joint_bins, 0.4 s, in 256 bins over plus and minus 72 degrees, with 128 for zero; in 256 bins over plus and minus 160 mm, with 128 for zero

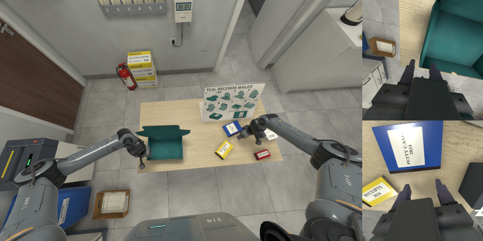R joints 43 57 -84 67 -51 -11 73, 393 -489 855, -3 -3 -100, 39 -92 2, 65. L joints 44 45 -85 101 -71 -31 139, 310 217 912, -10 0 -99, -1 -100 0, 40. Torso joints 638. Base. Camera 216 -6 1745, 36 -3 -93, -9 -100 0

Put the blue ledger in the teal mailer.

143 120 106 109 131 136 62 178 128 128 128 128 128 128 128 108 129 128 128 128
